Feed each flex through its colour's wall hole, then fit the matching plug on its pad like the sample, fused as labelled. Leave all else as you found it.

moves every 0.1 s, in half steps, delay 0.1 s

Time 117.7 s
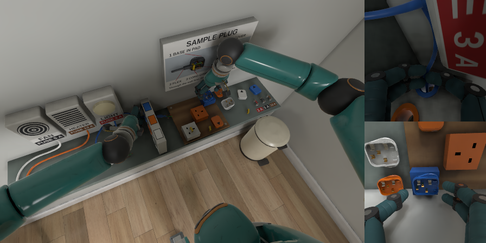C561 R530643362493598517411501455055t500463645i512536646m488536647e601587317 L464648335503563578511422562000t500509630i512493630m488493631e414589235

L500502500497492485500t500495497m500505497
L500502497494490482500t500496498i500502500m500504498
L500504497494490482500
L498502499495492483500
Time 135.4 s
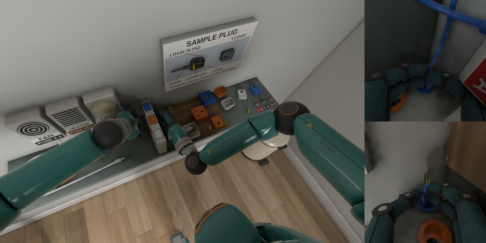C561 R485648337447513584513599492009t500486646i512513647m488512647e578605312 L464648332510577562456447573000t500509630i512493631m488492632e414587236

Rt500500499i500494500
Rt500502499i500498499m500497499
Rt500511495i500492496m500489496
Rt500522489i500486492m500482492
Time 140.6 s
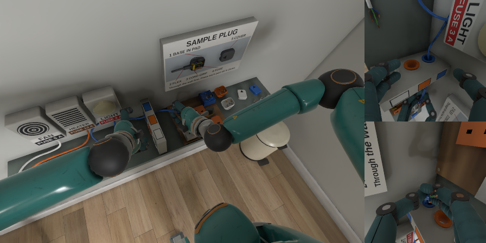C561 R498637335451558566538582456000t500494643i512500643m488511647e594579318 L468629314498576565464438570084t500555645i512454646m488452647e410575230

R533490500466494481500 Lt500491500i500512500m500512500
R533492500468496480500 Lt500491500i500512500m500512500
R533492500468496480500 Lt500491500i500512500m500512500
R533494500465494480500 Lt500490500i500512500m500512500
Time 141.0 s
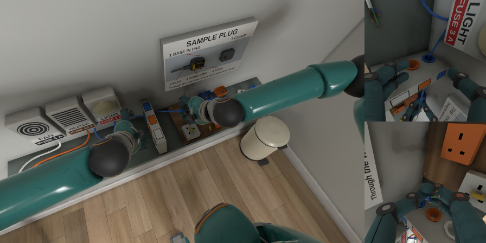C561 R507635334460580545551560439000t500494643i512500643m488511647e602565317 L468629314498576565464438570057t500543645i512470646m488468647e410575230

R533492500465494480500 Lt500488500i500512500m500512500
R533492500466494481500 Lt500488500i500505500m500505500
R533492500466496481500 Lt500488500i500505500m500505500
R533492500466496481500t500517491i500488493 Lt500488500m500504500
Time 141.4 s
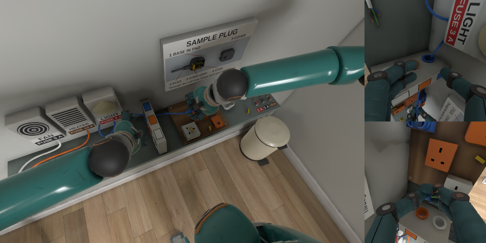C561 R513634334469592525560539430000t500494643i512500643m488511647e603561317 L468629314498576565464438570035t500532645i512481646m488479647e410575230

R533492500466494478500 Lt500499500i500501500m500502500
R533494500466494478500 Lt500498499i500504499m500505499
R531494499466494481500 Lt500498500i500499500m500501500
R533494500466494481500 L504496501502500501500t500495499i500502499m500502499
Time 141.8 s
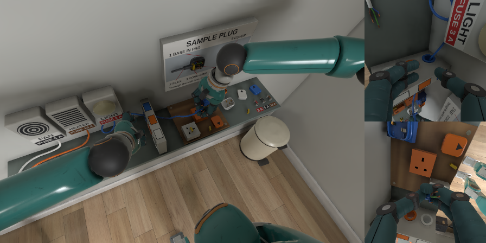C561 R520632334483599500566512426000t500494643i512500643m488511647e602561317 L468629314498576565464438570025t500525645i512483646m488482647e410575230

R533492500466494481500t500516491m500474485 L518472504512498507500i500501500
R530494501469494481500 L535448507523494516500t500498500i500500501m500499500
R518496499481496488500 L554450515528492519500i500500501m500501500
L571468523531492519500t500499500i500501500e557520586
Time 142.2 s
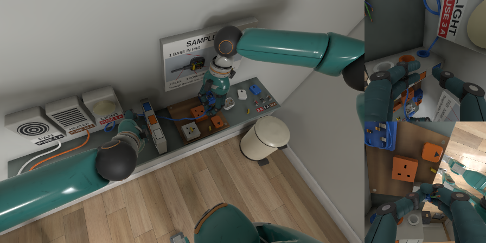C561 R527631334497597475569485430000t500494643i512500643m488510647e597564318 L471623315493569572467431564019t500520645i512484646m488484646e412575234

L581486526532492520500t500501500i500500499m500499500e575530595
R502500501500500500500 L586498527531492519500t500498500i500502499m500501500e591536595
L584512523528494517500i500499501m500499501e599506591
L576522517523494516500i500501500m500501500e612452588
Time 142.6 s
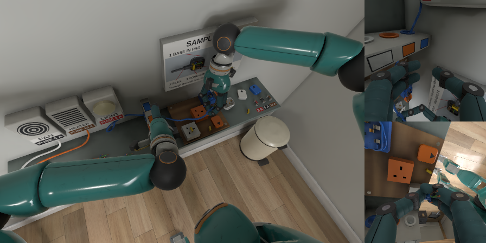C561 R528630334498596473570481431000t500494643i512500643m488510647e596564318 L490619321478547586476412542018t500519645i512485646m488484646e433581258

Rt500516492i500487492 L571526513523494516500t500498500m500502500e629432581
L579530509526494518500t500500501i500499500m500499500e655458571
L587538500528492519500e668498556
L595538493531492519500e678516539
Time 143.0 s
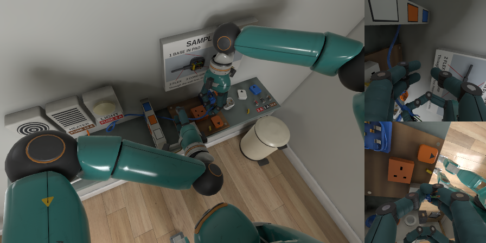C561 R528630334498596473570481431000t500494643i512500642m488510647e596564318 L504623324470528591485404525015t500518645i512485646m488485646e455572270

R500500500 L591536488528492517500e671524515
L581532485523494516500e654522499
L558520487516496512500e618508489
L529512492508498506500e563502491
